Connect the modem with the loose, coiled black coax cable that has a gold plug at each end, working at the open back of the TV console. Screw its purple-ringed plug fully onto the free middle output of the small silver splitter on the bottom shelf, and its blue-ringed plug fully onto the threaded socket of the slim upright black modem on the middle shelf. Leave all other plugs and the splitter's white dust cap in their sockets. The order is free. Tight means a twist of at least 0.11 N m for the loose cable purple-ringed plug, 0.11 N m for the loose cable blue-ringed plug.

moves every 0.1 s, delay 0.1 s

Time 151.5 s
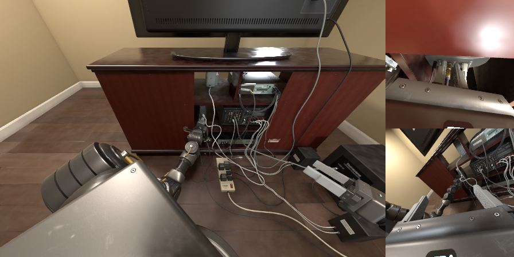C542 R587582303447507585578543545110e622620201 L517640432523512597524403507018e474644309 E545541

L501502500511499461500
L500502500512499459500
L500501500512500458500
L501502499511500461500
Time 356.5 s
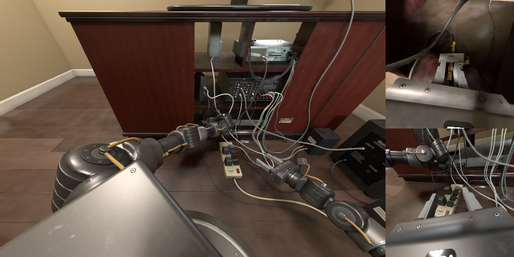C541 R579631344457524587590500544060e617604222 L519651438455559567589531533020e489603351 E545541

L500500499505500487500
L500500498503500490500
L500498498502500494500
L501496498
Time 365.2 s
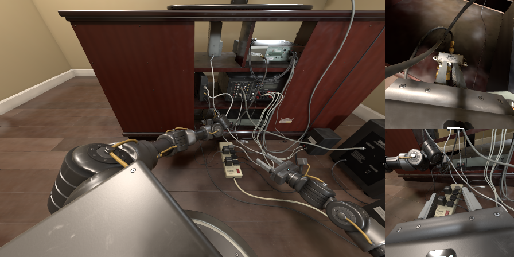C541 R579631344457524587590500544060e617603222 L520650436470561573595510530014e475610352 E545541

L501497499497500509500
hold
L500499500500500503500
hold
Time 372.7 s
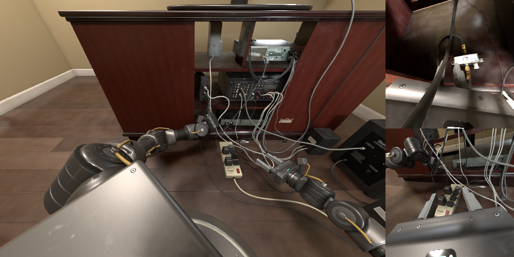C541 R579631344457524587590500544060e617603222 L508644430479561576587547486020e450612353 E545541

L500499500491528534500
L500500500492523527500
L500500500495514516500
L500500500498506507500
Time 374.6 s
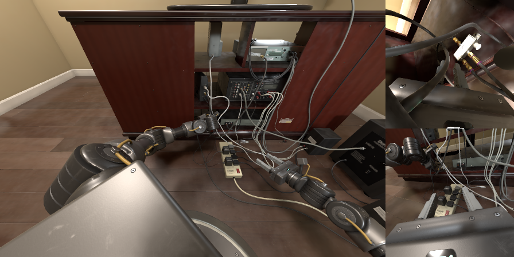C541 R579631344457524587590500544060e617603222 L508644427480562576546575452020e448611354 E545541

L500500484
L500499484
L500499485
L500499487
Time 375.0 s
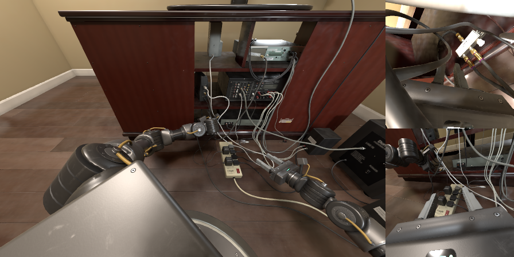C541 R579631344457524587590500544060e617603222 L508644421480562576546575452020e446612353 E545541

L500500490
hold
hold
hold
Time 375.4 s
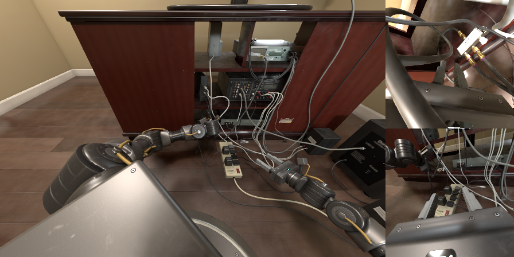C541 R579631344457524587590500544060e617603222 L508644417480562576546575452020e444612353 E545541

L500500503
L500500507
L500500511
L500501513
L500501515
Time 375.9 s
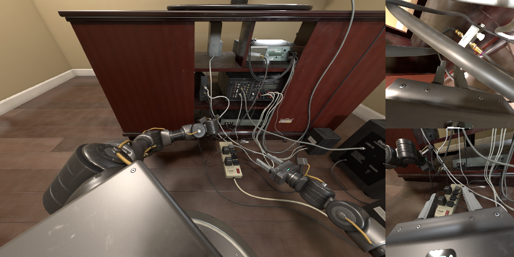C541 R579631344457524587590500544060e617603222 L508644420480562576546575452020e445612353 E545541

L500501515
L501501515
L501501515
L501501515
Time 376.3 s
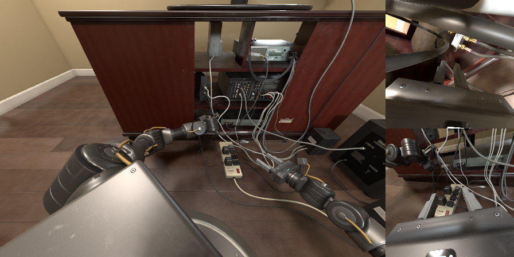C541 R579631344457524587590500544060e617603222 L508644425480562576546575452020e447612354 E545541

L500501514
L501501512
L500500509
L500500505
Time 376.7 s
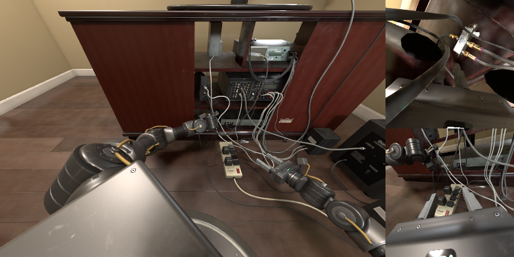C541 R579631344457524587590500544060e617603222 L508645431480562576546575452020e449611355 E545541

hold
hold
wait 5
L498499496
L497498490
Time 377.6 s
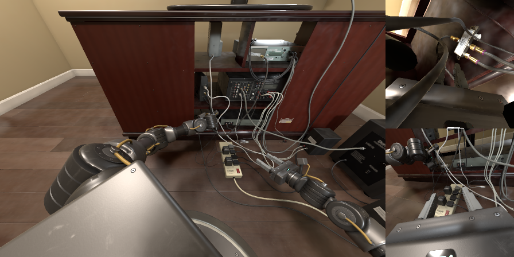C541 R579631344457524587590500544060e617603222 L508645432480562576546575452020e450610355 E545541

L495497485
L495496482
L495497480
L495497479
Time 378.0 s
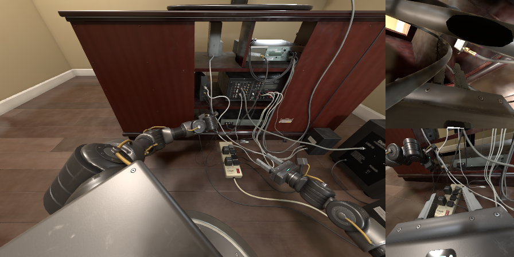C541 R579631344457524587590500544060e617603222 L506644427480562576546575452020e446611354 E545541

L494497480
L494497481
L496497484
L497498488
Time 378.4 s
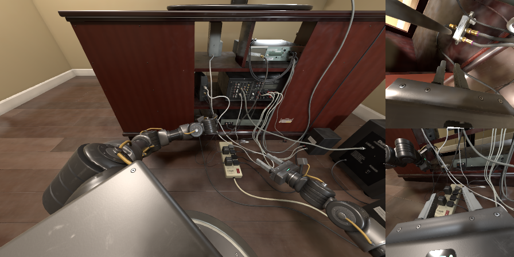C541 R579631344457524587590500544060e617603222 L504643419480562576546575452020e442612353 E545541

L498499493
hold
hold
hold
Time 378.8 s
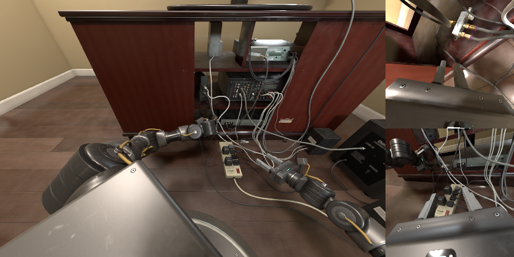C541 R579631344457524587590500544060e617603222 L504643416480562576546575452020e440613352 E545541

L497496490500502500500
L494492480500505500506
L490489469500510500500
L488487466500513500528
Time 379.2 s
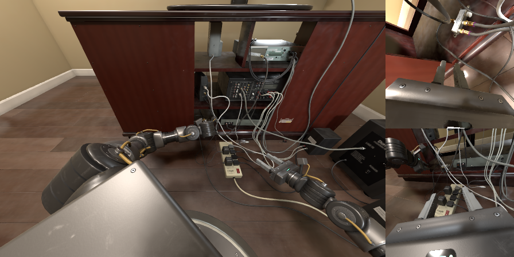C541 R579631344457524587590500544060e617603222 L502641411484562577544574450020e437613351 E545541

L486485466500516500500
L485484469500518500534
L485484470500520500500
L485485472500520500518
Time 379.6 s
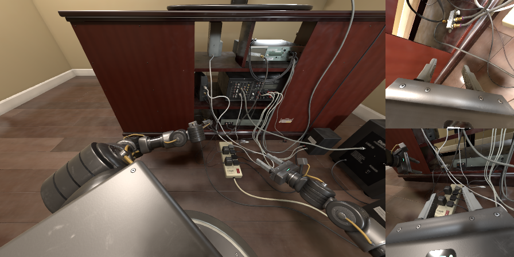C541 R579631344457524587590500544060e617603222 L497635398501562579532574441068e422615345 E545541

L487487476501517500500
L490490483501512500500
L494494491
L498498497500502500500
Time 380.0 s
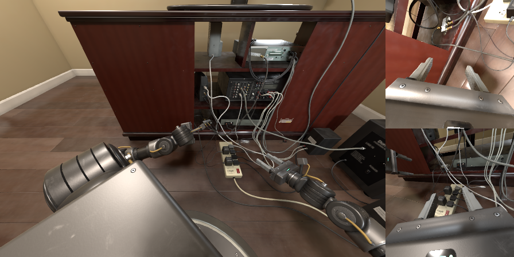C541 R579631344457524587590500544060e617603222 L492630389518561577519574436080e412622332 E545541

L499499501
hold
hold
hold
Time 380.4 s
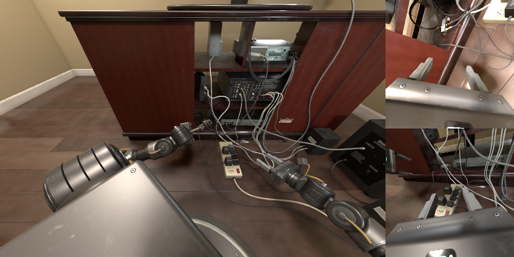C541 R579631344457524587590500544060e617603222 L492630389518561577519574436080e412624330 E545541

hold
hold
hold
hold
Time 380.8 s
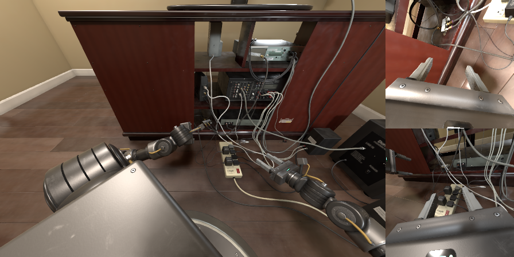C541 R579631344457524587590500544060e617603222 L492630389518561577519575436080e412624330 E545541

hold
hold
hold
hold
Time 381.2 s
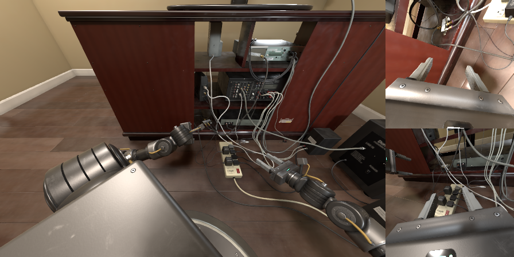C541 R579631344457524587590500544060e617603222 L492630389518561577519575436080e412624330 E545541

done
